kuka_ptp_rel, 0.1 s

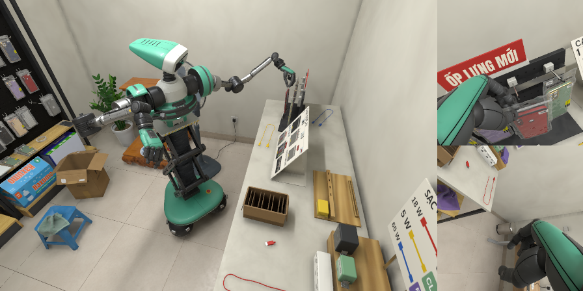R joints 109 73 -82 114 64 -86 17, 496 -352 1217, 11 -45 -89, 98 20 1, 19, tips 15 23 124, 15 71 126, 6 43 74, -10 40 66, -21 39 59. L joints 0 63 69 66 63 -90 -15, 291 760 1133, 30 -23 -93, -83 -54 -13, 0, tips 15 -41 125, 24 -53 125, 7 -54 125, -10 -43 56, -22 -41 51. Torso joints 323. Base. Camera 1191 -516 1828, -63 45 -63, 61 79 -5

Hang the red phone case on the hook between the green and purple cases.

R: PTP_REL {A1 0.03, A2 0.08, A3 0.02, A4 0.09, A5 0.02, A6 -0.02, A7 0.01}
R: GRIP(19.5)
L: PTP_REL {A1 0.45, A2 0.56, A3 -0.82, A4 -1.35, A5 0.31, A6 0.64, A7 -0.54}
